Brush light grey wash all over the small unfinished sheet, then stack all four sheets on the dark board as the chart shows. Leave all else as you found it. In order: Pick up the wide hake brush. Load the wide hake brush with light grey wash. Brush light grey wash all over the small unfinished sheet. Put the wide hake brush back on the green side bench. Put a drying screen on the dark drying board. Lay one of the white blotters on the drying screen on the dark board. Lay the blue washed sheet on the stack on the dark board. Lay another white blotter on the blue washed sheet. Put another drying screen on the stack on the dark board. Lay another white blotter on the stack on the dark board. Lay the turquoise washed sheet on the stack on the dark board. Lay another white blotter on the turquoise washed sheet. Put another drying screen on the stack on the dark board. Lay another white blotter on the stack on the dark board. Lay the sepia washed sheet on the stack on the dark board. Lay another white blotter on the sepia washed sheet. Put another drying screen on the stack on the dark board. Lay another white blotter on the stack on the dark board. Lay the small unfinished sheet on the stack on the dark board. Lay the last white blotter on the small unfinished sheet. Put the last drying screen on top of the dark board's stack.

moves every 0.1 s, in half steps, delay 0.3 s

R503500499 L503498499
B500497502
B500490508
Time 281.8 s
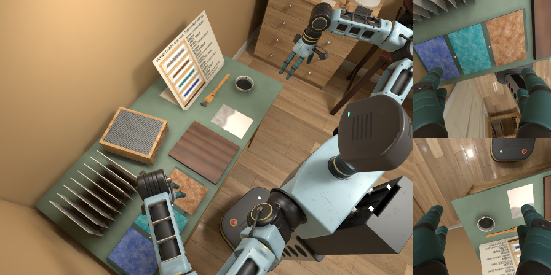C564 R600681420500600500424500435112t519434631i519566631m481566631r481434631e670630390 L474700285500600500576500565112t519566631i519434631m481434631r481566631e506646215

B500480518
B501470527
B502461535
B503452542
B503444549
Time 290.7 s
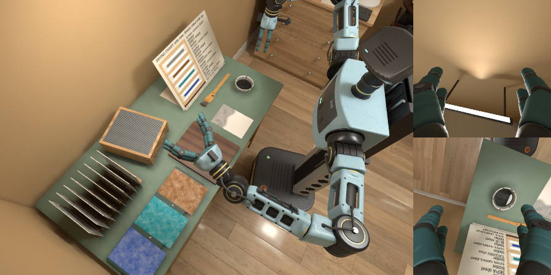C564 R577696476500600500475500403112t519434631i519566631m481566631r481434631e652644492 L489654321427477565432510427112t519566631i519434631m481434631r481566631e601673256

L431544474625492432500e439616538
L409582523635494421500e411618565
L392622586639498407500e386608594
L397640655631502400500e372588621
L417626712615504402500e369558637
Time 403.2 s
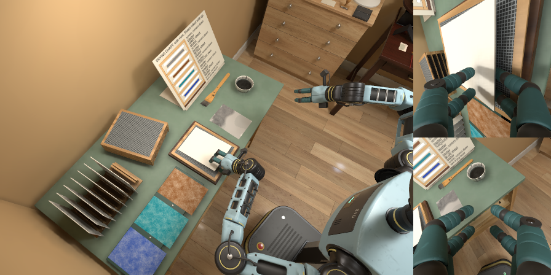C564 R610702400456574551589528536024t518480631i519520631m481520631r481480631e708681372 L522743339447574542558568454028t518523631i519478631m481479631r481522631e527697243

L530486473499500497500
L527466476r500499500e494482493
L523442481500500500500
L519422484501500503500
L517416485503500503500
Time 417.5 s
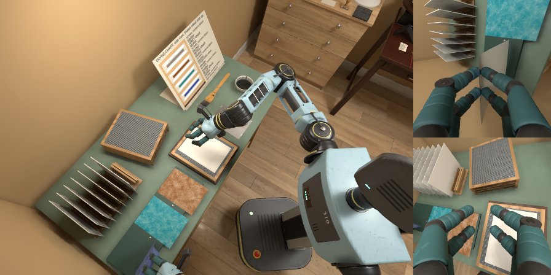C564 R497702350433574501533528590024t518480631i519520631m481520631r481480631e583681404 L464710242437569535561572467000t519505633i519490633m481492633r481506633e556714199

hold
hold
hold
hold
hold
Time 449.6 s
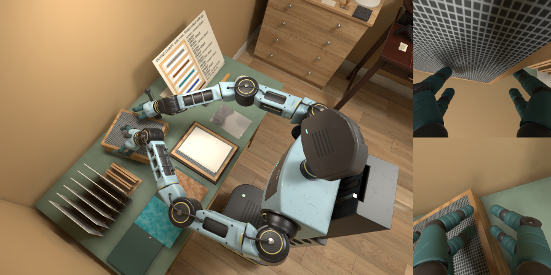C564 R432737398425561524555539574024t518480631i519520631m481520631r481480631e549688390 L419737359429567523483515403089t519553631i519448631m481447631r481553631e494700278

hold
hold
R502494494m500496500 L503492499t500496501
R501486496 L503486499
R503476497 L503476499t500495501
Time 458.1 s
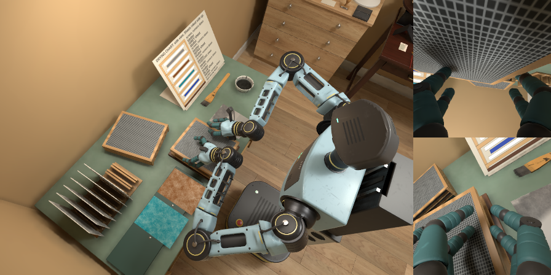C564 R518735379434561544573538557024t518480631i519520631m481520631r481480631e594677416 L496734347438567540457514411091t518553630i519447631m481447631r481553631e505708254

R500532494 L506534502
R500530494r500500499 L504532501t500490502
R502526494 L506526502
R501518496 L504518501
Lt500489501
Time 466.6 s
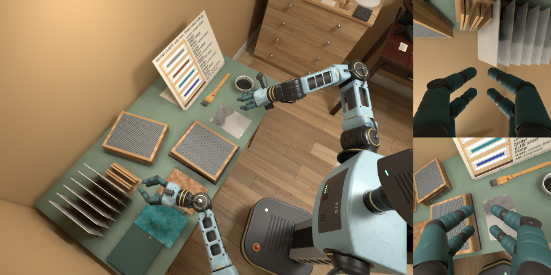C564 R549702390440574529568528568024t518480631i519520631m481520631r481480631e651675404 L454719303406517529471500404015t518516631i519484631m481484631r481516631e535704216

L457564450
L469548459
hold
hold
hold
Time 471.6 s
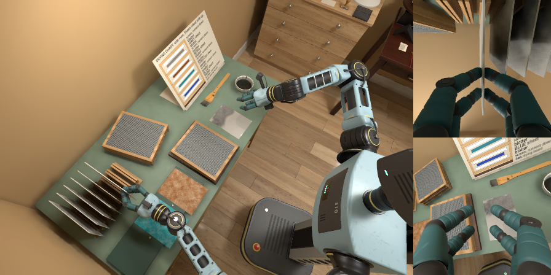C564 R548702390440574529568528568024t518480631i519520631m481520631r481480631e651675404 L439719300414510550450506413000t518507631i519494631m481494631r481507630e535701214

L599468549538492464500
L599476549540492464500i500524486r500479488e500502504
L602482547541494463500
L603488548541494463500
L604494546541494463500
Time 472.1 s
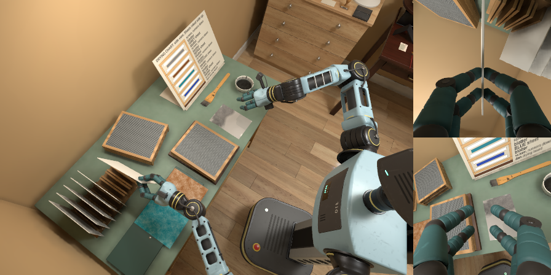C564 R548702390440574529568528568024t518480631i519520631m481520631r481480631e651675404 L456712309415517549460538417000t518507631i519494631m481494631r481507630e535700212

L606498547540492464500
L606504547540492464500
L606506547540492464500
L606512547543492463500
L607516545541492463500e512544539
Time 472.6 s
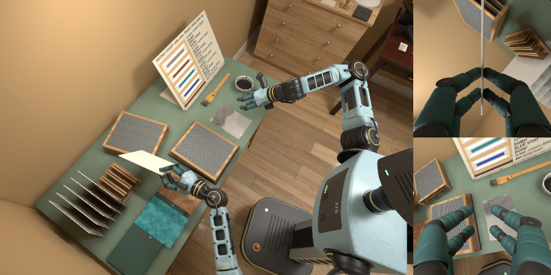C564 R549702390440574529568528568024t518480631i519520631m481520631r481480631e651674404 L475711318417524551476566429000t518507631i519494631m481494631r481507630e535704215

L609520546541492463500e515546543
L609524546540492464500e521548545
L609526546540492464500e526552547
L607528545540492464500e532554549
L607530545540492464500e536556549
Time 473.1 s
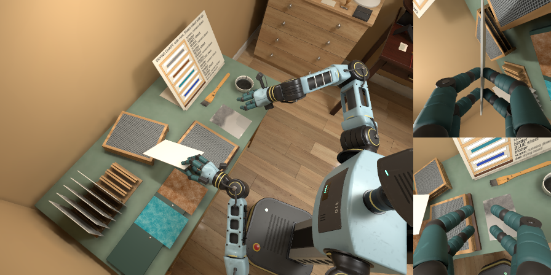C564 R549702390440574529568528568024t518480631i519520631m481520631r481480631e651675404 L496715328421530554498586449000t518507631i519494631m481494631r481507630e538712223

L607532545541492463500e541558549
L601532543539492466500e543556548
L576524531529494475500i500525485r500480489
hold
hold
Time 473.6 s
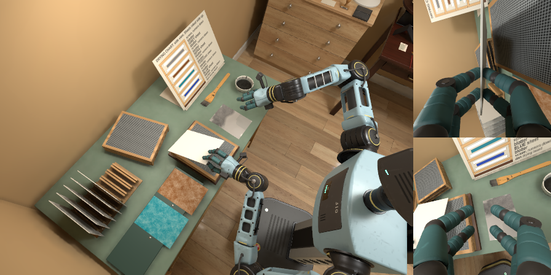C564 R549702390440574529568528568024t518480631i519520631m481520631r481480631e651675404 L516721337426534558522594473000t518506631i519494631m481494631r481507630e545723232

L507500499503500497500
hold
hold
L501516498
L501534498
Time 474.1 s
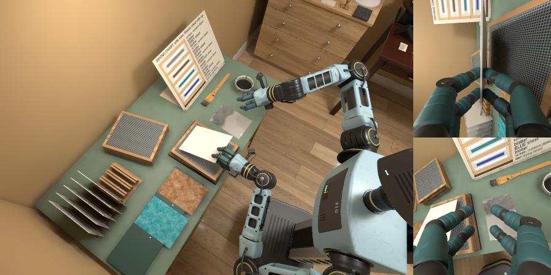C564 R548702390440574529568528568024t518480631i519520631m481520631r481480631e651675404 L521722339427534559528594481000t518506631i519494631m481494631r481507630e547726235

L501550496495502496500
L502554494491502490500
L505556493483502482500
L507556492476502473500
L509554493470502466500
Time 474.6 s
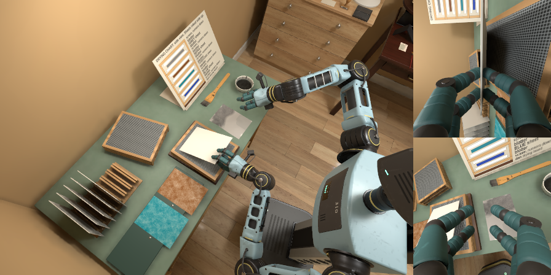C564 R549702390440574529568528568024t518480631i519520631m481520631r481480631e651675404 L521728339428536559530593479000t518506631i519494631m481494631r481507630e549728233

L509550495469502466500e494486526
L506536496474500472500
hold
Li500523486m500522487r500477487
hold
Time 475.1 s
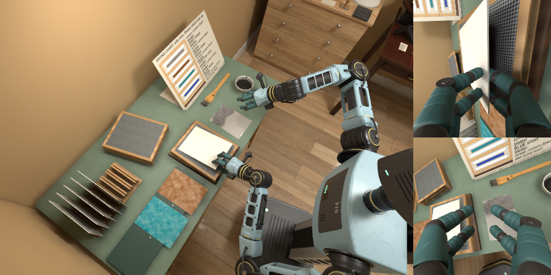C564 R549702390440574529568528568024t518480631i519520631m481520631r481480631e651675404 L523739338437558552545582464000t518508632i519495631m481495631r481509631e549727236

L503500497
hold
Lt500487494i500517491m500516492r500482491
L498498499494500493500t500495498i500506497m500506497r500493497
L495494502491500490500t500501500i500499500m500499500r500501500
L491492505487500484500t500503500i500497500m500497500r500503500
L491490505487500484500t500504499i500495500m500495500r500504499
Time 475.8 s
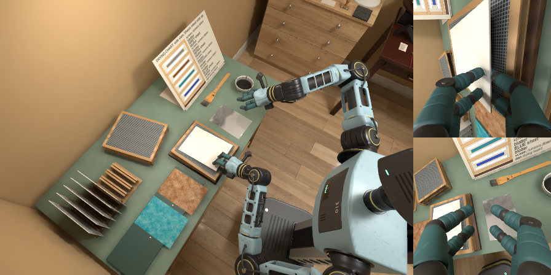C564 R549702390440574529568528568024t518480631i519520631m481520631r481480631e651675404 L523740338439561550548579462000t518509632i519495630m481495631r481510631e548726237

L489490506485500483500t500512498i500484500m500484500r500512498
L494488504487502484500t500512498i500483500m500484500r500513498
L501490498488502487500t500506499i500490500m500490500r500507499
L511492489491500490500i500497500m500497500r500502500
L520496482494500493500t500498501r500499501
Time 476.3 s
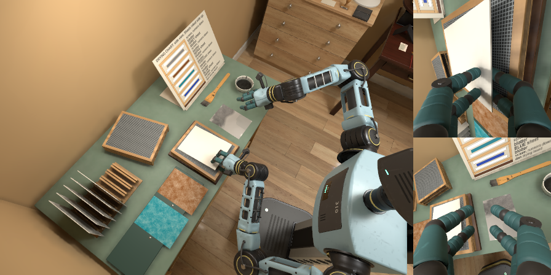C564 R549702391440574529568528568024t518480631i519520631m481520631r481480631e651675404 L522739339445570545555571456018t518519631i519485631m481485631r481519631e547723242

L527498476496500494500r500497501
L530496473t500495499i500508498m500508498r500492498
L530486473497500497500t500499500i500501500m500500501r500498500
L527464476498500499500t500501500i500499501m500499501
L523442481499500502500m500497501
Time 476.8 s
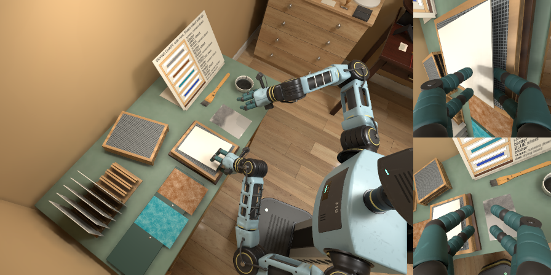C564 R549702390440574529568528568024t518480631i519520631m481520631r481480631e651675404 L524738337449575542559566452026t518521631i519479631m481479631r481522631e547723242

L519422484503500503500
L517416485e483472515
L513436488503500503500
L507460492
hold
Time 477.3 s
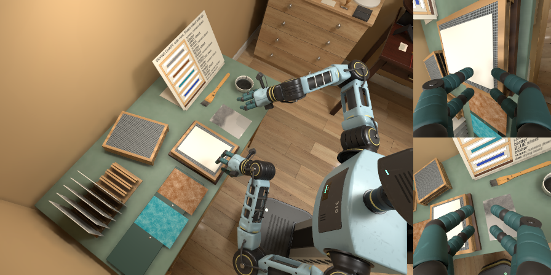C564 R549702390440574529568529568024t518480631i519520631m481520631r481480631e651675404 L529730333449575542558566452026t518521631i519479631m481479631r481521631e546721243

hold
hold
hold
hold
Le526530515
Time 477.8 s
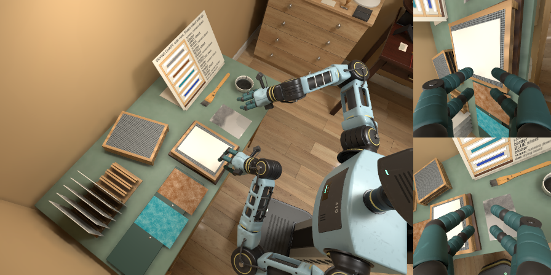C564 R549702390440574529568528568024t518480631i519520631m481520631r481480631e651675404 L530723333448574542558567453026t518521631i519479631m481479631r481521631e545719244

L503498499e557558530
Le586578543
Le604578553
Le613572556
Le613558556
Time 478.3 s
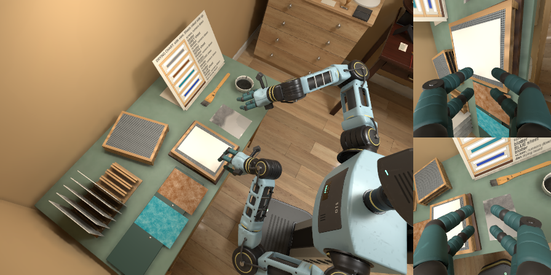C564 R548702390440574529568528568024t518480631i519520631m481520631r481480631e651675404 L530723333449574543558567453026t518521631i519479631m481479631r481521631e551725247

L500502494
hold
hold
hold
hold
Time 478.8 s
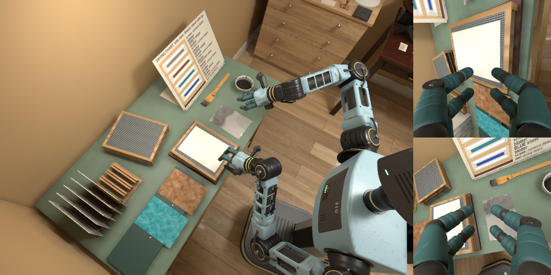C564 R549702391440574529568529568024t518480631i519520631m481520631r481480631e651675404 L530723333449575543558566453026t518521631i519479631m481479631r481521631e568736255

L501498498
hold
L481502482502498501500
L445512454501496503500
L411522425503494503500
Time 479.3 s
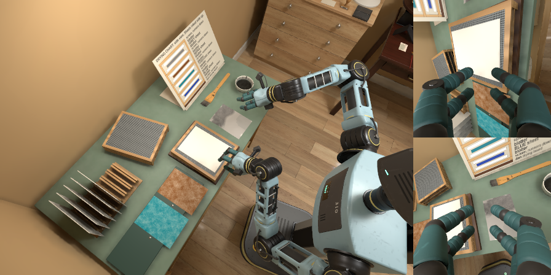C564 R549702390440574529568528568024t518480631i519520631m481520631r481480631e651675404 L530723333448574542558567453026t518521631i519479631m481479631r481521631e569736256

L389528406502494505500
L381528398504494506500
L380528398504494506500
L380528398504492506500
L380528398
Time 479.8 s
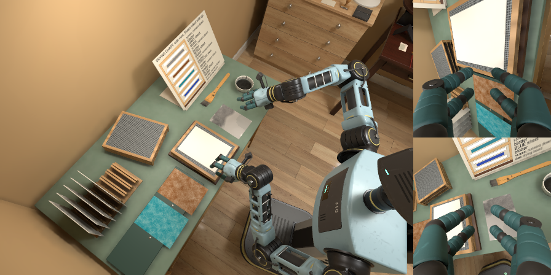C564 R548702390440574529568529568024t518480631i519520631m481520631r481480631e651675404 L517727323446573542558568455026t518521631i519479631m481479631r481521631e566739245

L378530397502492505500
L379530395502494505500
L379530395504494506500
L380528396504494506500
L380528398504494506500
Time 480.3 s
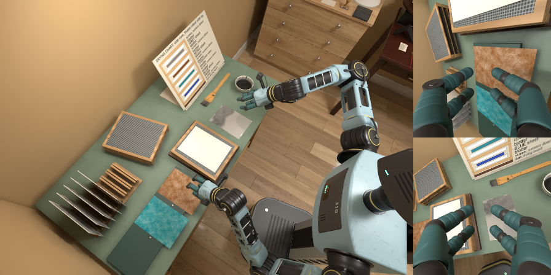C564 R549702390440574529568529568024t518480631i519520631m481520631r481480631e651675404 L494732304443571541558571459026t518521631i519479631m481479631r481521631e562740232

L380528398504492506500
L397524413
L433516441
L468506468
L490500487501498503500
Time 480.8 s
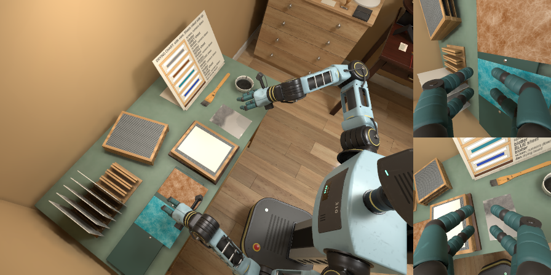C564 R549702390440574529568529568024t518480631i519520631m481520631r481480631e651675404 L470738285439568541557573463026t518521631i519479631m481479631r481521631e558737223

hold
hold
hold
L491524507
L482548512497502501500
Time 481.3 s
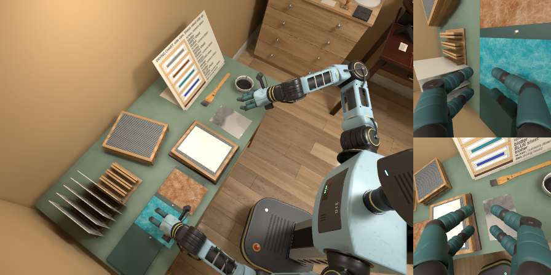C564 R549702390440574529568528568024t518480631i519520631m481520631r481480631e651675404 L464739279438567540556574464026t518521631i519479631m481479631r481521631e557736221

L480566513
L488566508
L512548492
L538528476
L555512464
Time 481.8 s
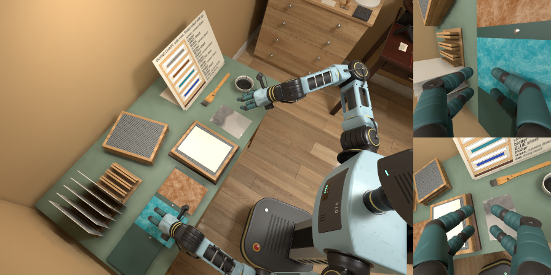C564 R548702390440574529568528568024t518480631i519520631m481520631r481480631e651675404 L461746281438567540556574463026t518521631i519479631m481479631r481521631e558737223

L564506459e552528463
L565504457
L562502458t500504501r500503501
L547486469r500504501
L531468478t500505501
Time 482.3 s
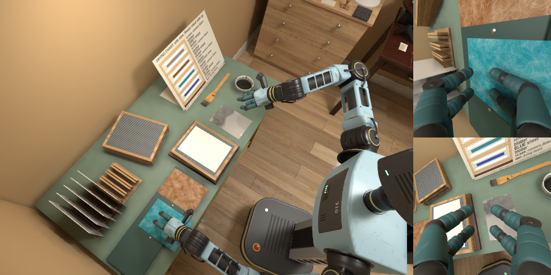C564 R549702390440574529568529568024t518480631i519520631m481520631r481480631e651675404 L469750277437567540555575463023t518518630i519479631m481479631r481519630e566741217

L530456480503500503500r500504501
L536452476504500506500t500500501r500501500
L534464479t500499500r500499500
L523476486t500498500
hold
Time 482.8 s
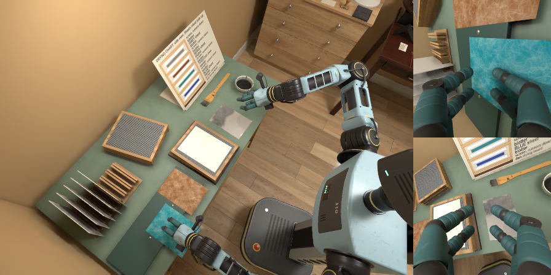C564 R548702390440574529568528568024t518480631i519520631m481520631r481480631e651675404 L476746271437566541555575463028t518523631i519479631m481479631r481522631e571743212

hold
hold
hold
L533504477506500507500
L566512455510502513500
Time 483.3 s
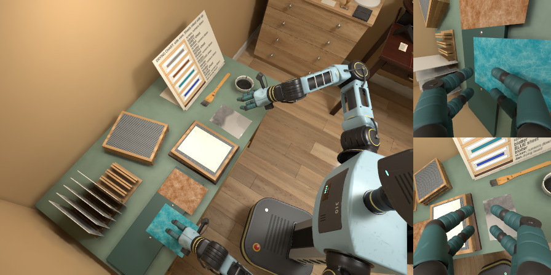C564 R548702390440574529568528568024t518480631i519520631m481520631r481480631e651675404 L480743269436564541554576464026t518521631i519479631m481479631r481521631e572743210

L593516436514502519500
L601520431514502523500
L591534440514502523500
L573552452514502523500
L549576468514500523500
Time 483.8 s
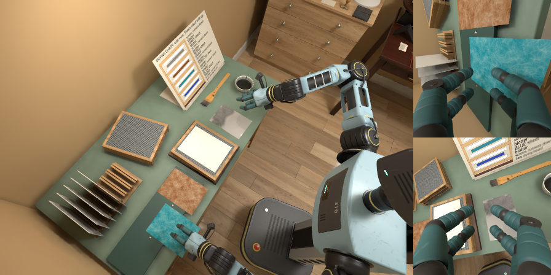C564 R548702390440574529568528568024t518480631i519520631m481520631r481480631e651675404 L489744263432558545549581468026t518521631i519479631m481479631r481521631e588745202

L527588481513500520500
L503574497510498517500
L483546510508498512500e504506517
L468520520505500509500e481514527
L462506524504500506500e469516529
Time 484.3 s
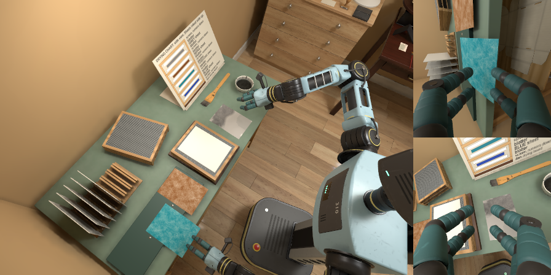C564 R549702390440574529568528568024t518480631i519520631m481520631r481480631e651675404 L500756256425544550536590476026t518521631i519479631m481479631r481521631e609743195

L471500518
hold
hold
hold
hold
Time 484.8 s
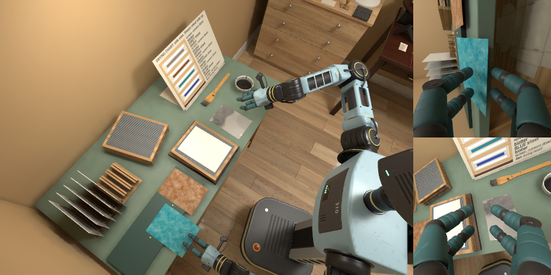C564 R548702390440574529568528568024t518480631i519520631m481520631r481480631e651675404 L494759260423538551531593479026t518521631i519479631m481479631r481521631e606745199

L500500500
L500498500t500494500i500505500m500505500r500495500
L503488499
L503476497t500494500i500505500m500505500r500495500
L506466496t500494500i500505500m500505500r500495500
L506462496t500494500i500505500m500505500r500495500
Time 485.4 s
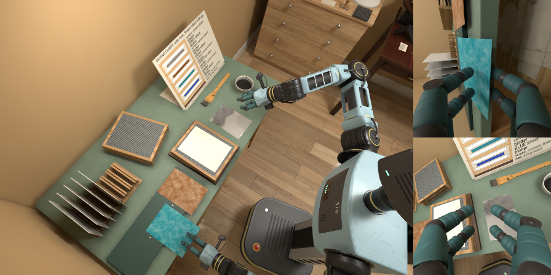C564 R548702390440574529568528568024t518480631i519520631m481520631r481480631e651675404 L493759260423538551531593479018t518517631i519482631m481482631r481518631e605745200

L503464497t500494500i500505500m500505500r500495500
L503470497500500500500t500494500i500505500m500505500r500495500
L501476498498500499500t500494500i500505500m500505500r500495500
L501480498499500497500t500494500i500505500m500505500r500495500
L499478502498500495500t500494500i500506500m500505500r500495500
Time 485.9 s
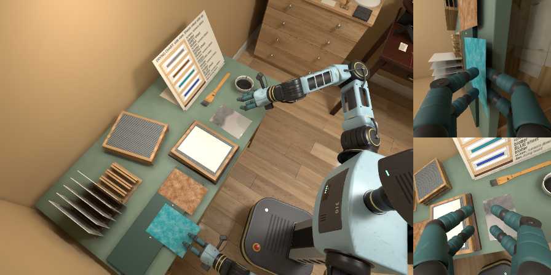C564 R549702390440574529568528568024t518480631i519520631m481520631r481480631e651675404 L494753260423538551531593479002t518508632i519489631m481489631r481511631e605745200

L497470503495500491500t500495499i500507499m500505500r500494500
L489452506492500488500i500504498m500506499r500493499
L483430510488500482500t500495498i500505498r500494499
L474410516485500479500t500494497i500508497m500506497r500494497
L470398520484500476500
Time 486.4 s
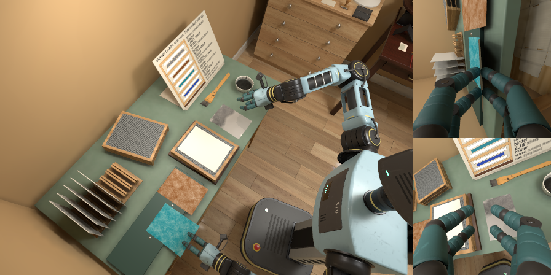C564 R549702390440574529568528568024t518480631i519520631m481520631r481480631e651675404 L494748260425542550535591476000t518505633i519490633m481492633r481507633e601746200

L465388523484500476500
L460382525484500476500
L455378527485500479500
L451376530487500480500
L449374531487500480500
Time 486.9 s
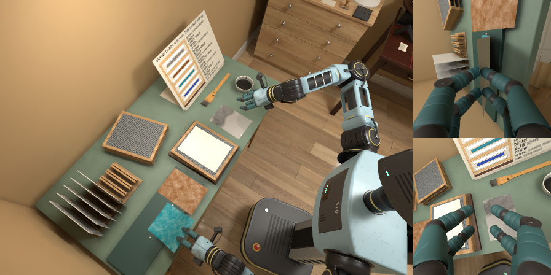C564 R548702390440574530568528568024t518480631i519520631m481520631r481480631e651675404 L488730264432557545547582468000t518505633i519490633m481492632r481508633e577743205

L451378530488500482500
L465406523490500487500
hold
hold
hold
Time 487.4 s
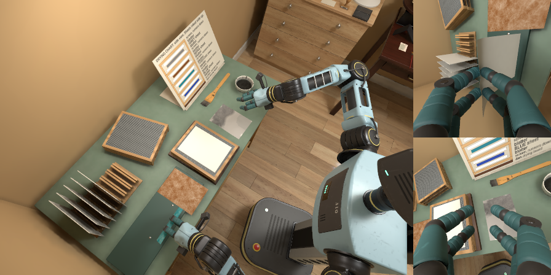C564 R548702390440574530568528568024t518480631i519520631m481520631r481480631e651675404 L478708270440570540558572461000t518505633i519490633m481492632r481508633e549728215

hold
hold
hold
hold
hold
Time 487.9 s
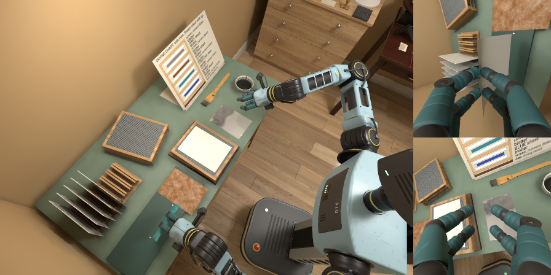C564 R549702390440574529568528568024t518480631i519520631m481520631r481480631e651675404 L477705271441571539558571460000t518505633i519490633m481492632r481508633e547725217

L501500498
hold
hold
hold
L503500499
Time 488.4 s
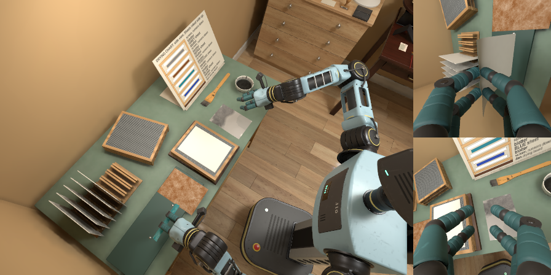C564 R549702390440574529568528568024t518480631i519520631m481520631r481480631e651675404 L477705271441571539558571460000t518505633i519490633m481492632r481508633e547725217

hold
hold
L506488539500496500500e490494535
L508478577500492500500
L509464611500488500500
L508454624500488500500
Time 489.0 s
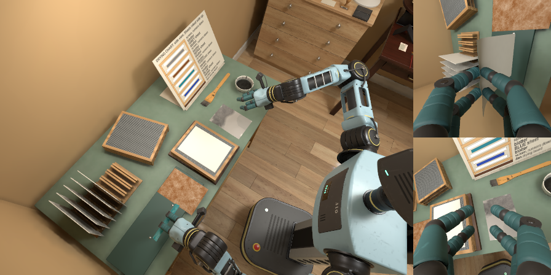C564 R548702390440574529568528568024t518480631i519520631m481520631r481480631e651675404 L477705271441571539559571460000t518505633i519490633m481492632r481508633e547725218

L507448626502488501500
L507446626502488501500
L507452628501486503500
L506460623501486503500
L506472593
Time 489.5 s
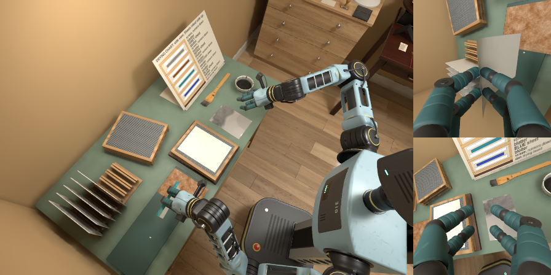C564 R548702390440574530568528568024t518480631i519520631m481520631r481480631e651675404 L478698294439571534562570465000t518505633i519490633m481493632r481508633e541717235

L505482556
hold
hold
hold
hold
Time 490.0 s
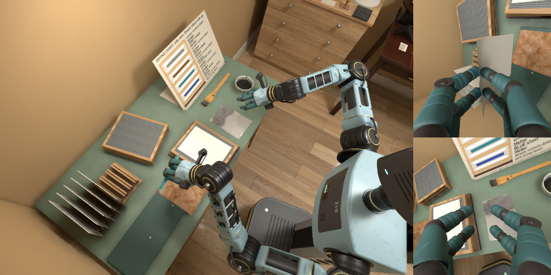C564 R549702391440574529568528568024t518480631i519520631m481520631r481480631e651675404 L479693311436571530564571469000t518505633i519490633m481493632r481508633e540709247

hold
hold
B500497492
B499492475
B498486457
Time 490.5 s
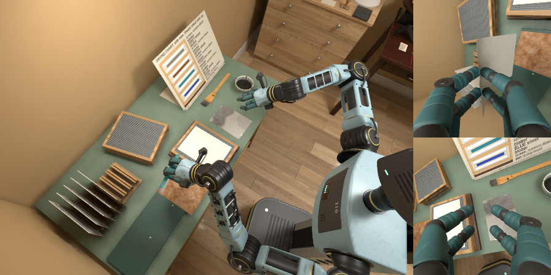C564 R549702391440574529568529568024t518480631i519520631m481520631r481480631e651675404 L479693311436570530563571469000t518505633i519490633m481493632r481508633e540709248

B497482444
B497480442
B497482448
B498488464
hold
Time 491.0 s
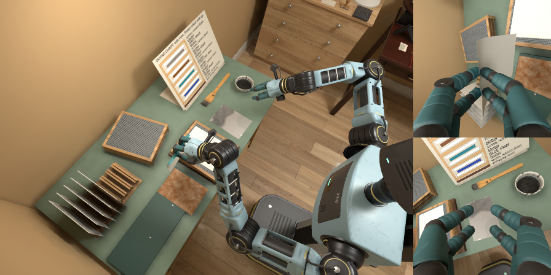C564 R570702408445574538577529557024t518480631i519520631m481520631r481480631e674675406 L490693340441570540558571460000t518505633i519490633m481493632r481508633e541709268

hold
hold
hold
hold
hold
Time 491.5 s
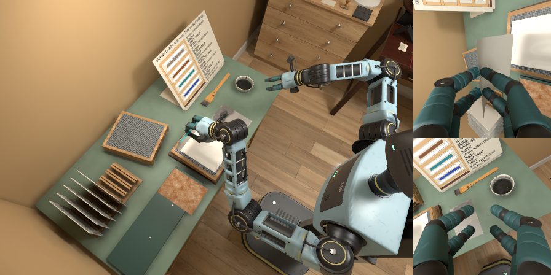C564 R580702414447574542581528552024t518480631i519520631m481520631r481480631e683674406 L495693351444570543556571457000t518505633i519490633m481493632r481508633e542709276

hold
hold
hold
hold
hold
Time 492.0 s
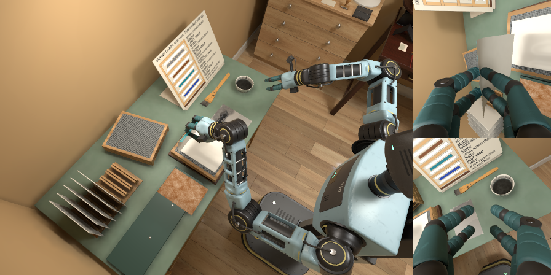C564 R580702415447574541580528552024t518480631i519520631m481520631r481480631e683675406 L495693351444570543555571457000t518505633i519490633m481493632r481508633e542709277

L508504523500496500500
L515510547501492498500
L524524564501490498500
L528534565500490500500
L522528548
